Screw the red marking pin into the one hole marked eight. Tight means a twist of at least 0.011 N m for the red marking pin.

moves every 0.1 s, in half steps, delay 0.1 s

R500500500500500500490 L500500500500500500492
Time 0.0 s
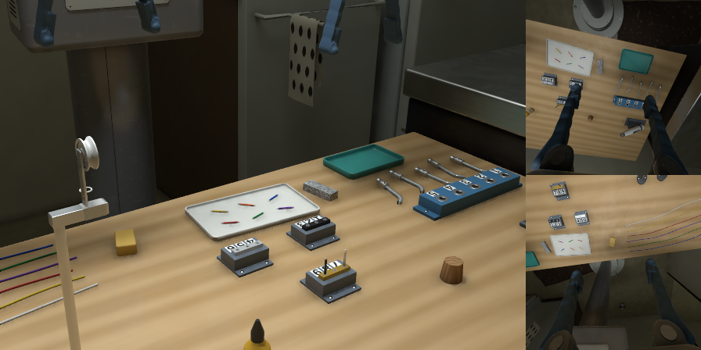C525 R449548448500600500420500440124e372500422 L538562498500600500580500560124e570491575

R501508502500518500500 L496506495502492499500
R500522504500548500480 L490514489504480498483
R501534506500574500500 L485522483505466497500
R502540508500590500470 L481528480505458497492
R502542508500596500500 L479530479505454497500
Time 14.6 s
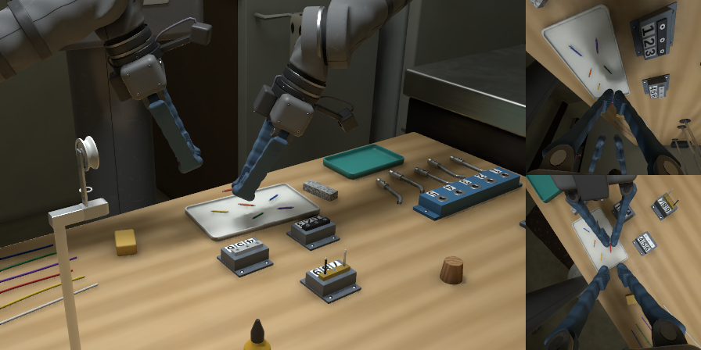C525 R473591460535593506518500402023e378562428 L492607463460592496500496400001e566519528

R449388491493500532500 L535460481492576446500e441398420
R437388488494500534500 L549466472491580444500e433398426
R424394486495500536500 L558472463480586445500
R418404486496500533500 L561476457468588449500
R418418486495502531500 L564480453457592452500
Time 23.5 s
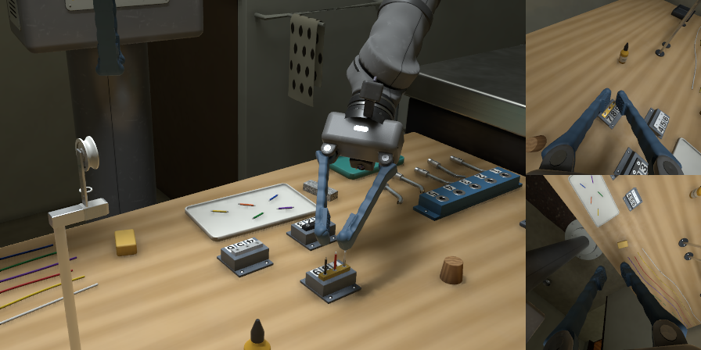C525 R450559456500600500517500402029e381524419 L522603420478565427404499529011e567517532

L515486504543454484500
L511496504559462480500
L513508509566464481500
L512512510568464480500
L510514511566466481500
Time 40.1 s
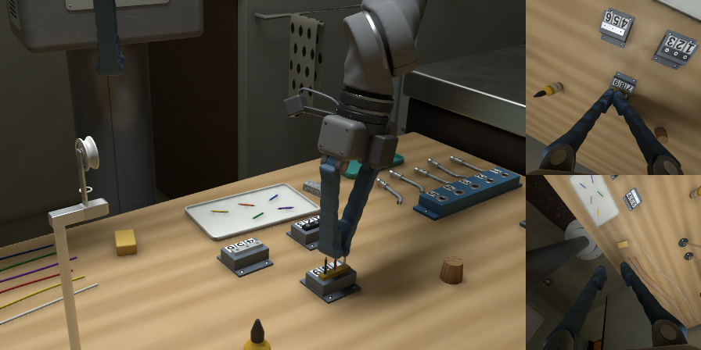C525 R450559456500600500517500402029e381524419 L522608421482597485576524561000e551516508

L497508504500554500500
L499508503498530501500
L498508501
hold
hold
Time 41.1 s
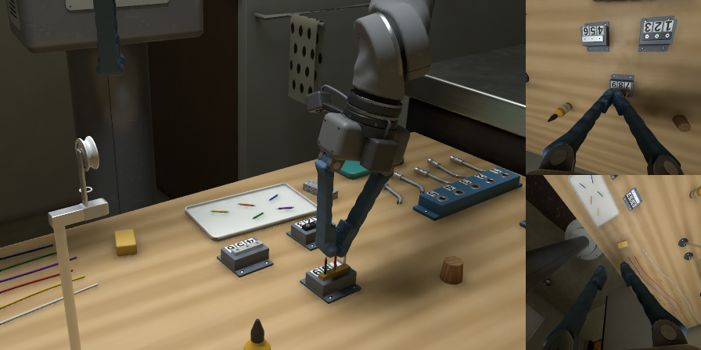C525 R450559456500600500517500402029e381524419 L521607422479597489586524546000e551517507

L506492495500410500500
L506496495500394500500e506468513
L506498495500384500500
L507500497500378500500
L508500498500372500500
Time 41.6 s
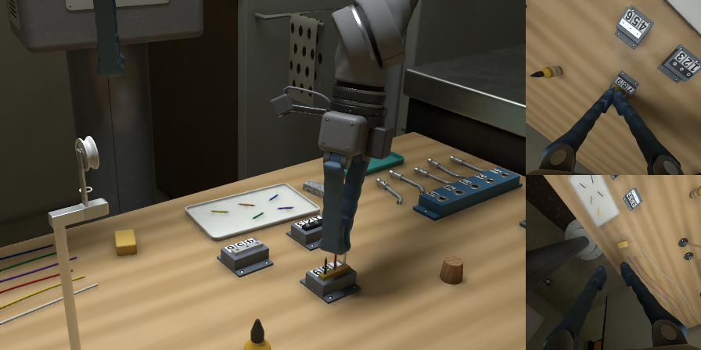C525 R450559456500600500517500402029e381524419 L523606421493597478531524592000e551511509

L509500500498368501500
L510500502498364501500
L511500504500360500500
L509498505500360500500
L507500505499364498500
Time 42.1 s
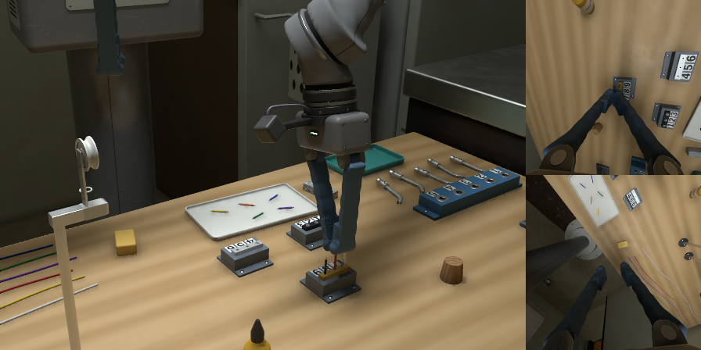C525 R450559456500600500517500402029e381524419 L525606421514597481439523576000e545507503

L505500506499370498500
L503500507501376497500
L502502508502386499500
L500506509500396500500
L499512507500426500500
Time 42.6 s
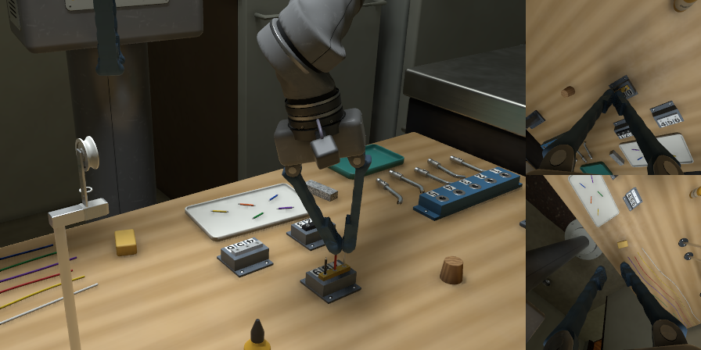C525 R450559456500600500517500402029e381524419 L526607423524597500403524500000e535509495

L499516503
L498514501499504498500
L501510497499538498500
L501508497500568500500
L500508496502586499500
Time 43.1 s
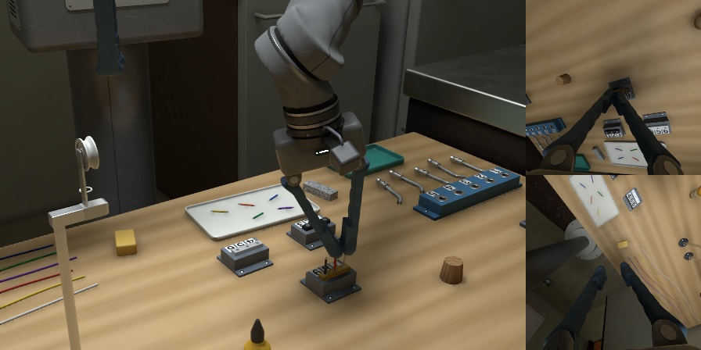C525 R450559456500600500517500402029e381524419 L525608423524597499403524500000e535510494

L499508494502600499500
L498508492500612500500
L497508493501622502500
L495508494501630502500
L491508495500636500500
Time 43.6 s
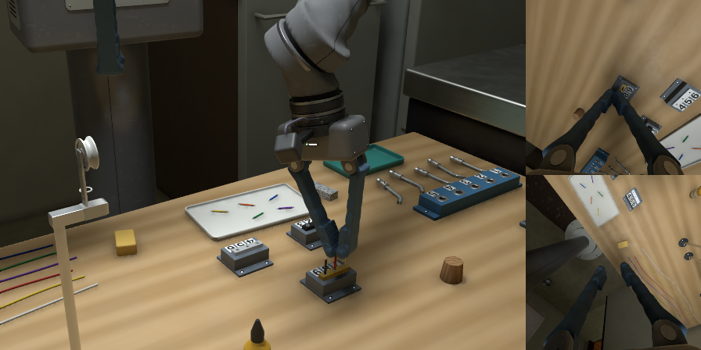C525 R450559456500600500517500402029e381524419 L525608421517597483433524570000e543508501

L489508496500638500500
L490508498498640501500
L491508500499638503500
L492508502499634503500
L491508504500628500500
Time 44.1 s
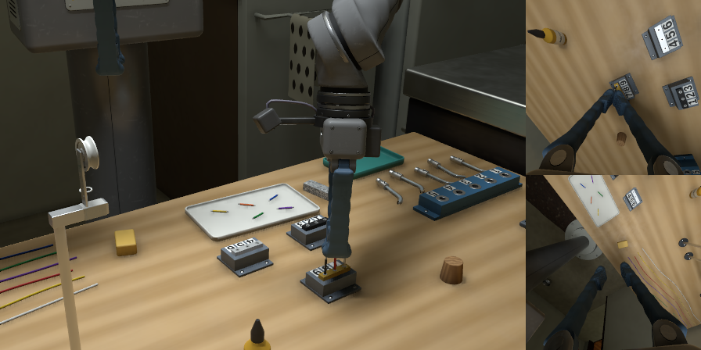C525 R450559456500600500517500402029e381524419 L523608421494597477522524595000e551511508

L491508504500618500500
L492508506500608500500
L494508505498596501500
L495508504499582503500
L497508504499558503500
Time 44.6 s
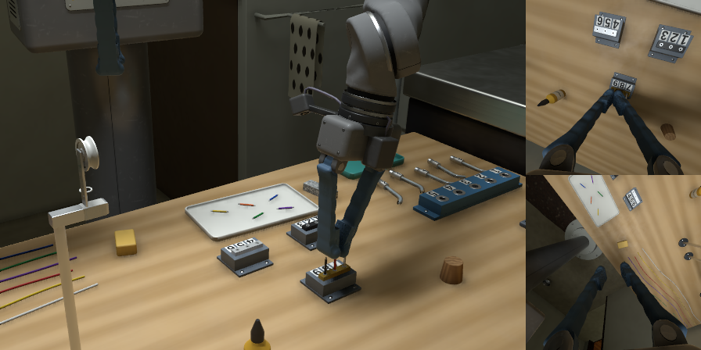C525 R450559456500600500517500402029e381524419 L522608421480597487581524553000e551516507

L497508504500532500500
hold
hold
hold
L500500500
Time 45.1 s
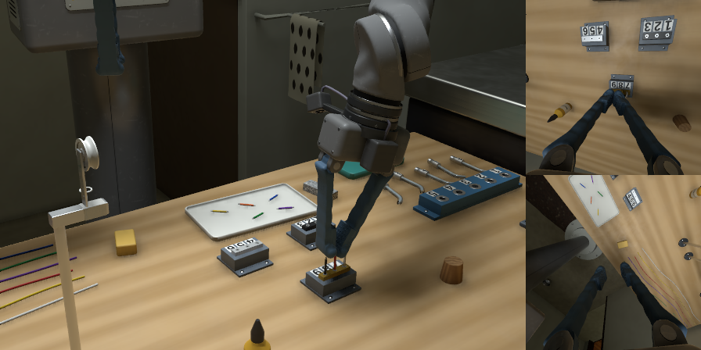C525 R450559456500600500517500402029e381524419 L521608422478597490588524542000e550517506

L500494500500498500500
L501490497500470500500
L503490496500438500500e511476514
L505492496500410500500
L506496495498394501500
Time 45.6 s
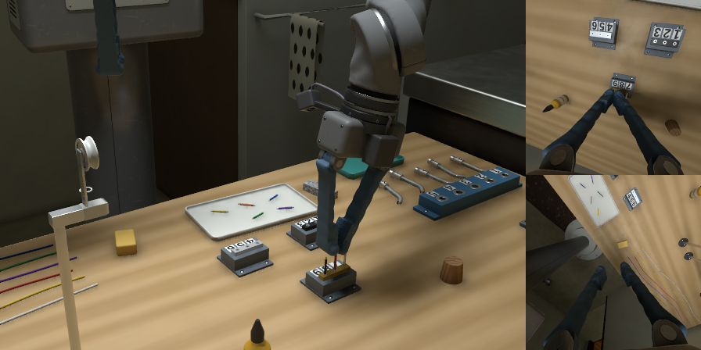C525 R450559456500600500517500402029e381524419 L522606421482597484572524565000e551514508

L506498495498384501500
L507500497500376500500
L507500497500370500500e488484490
L509500500500364500500e480490481
L510500502498360501500
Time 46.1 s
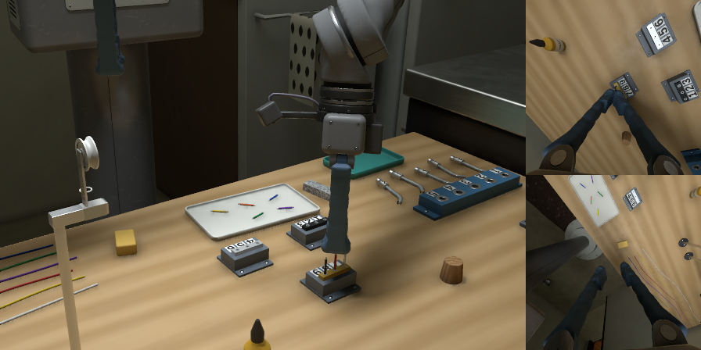C525 R450559456500600500517500402029e381524419 L523606421499597476503524597000e551509508

L510498502499358498500
L509498505499360498500
L507498505499364498500
L506500508500370500500
L503502507500378500500
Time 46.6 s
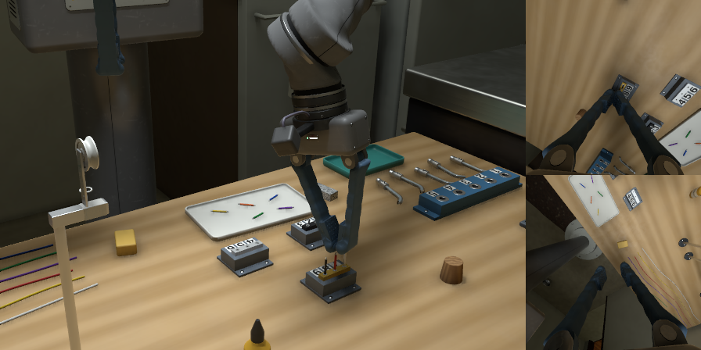C525 R450559456500600500517500402029e381524419 L525606422521597489414524546000e541509499

L502504508500386500500
L500508509501398497500
L498512505501430497500
L499514503
L500514500500508500500
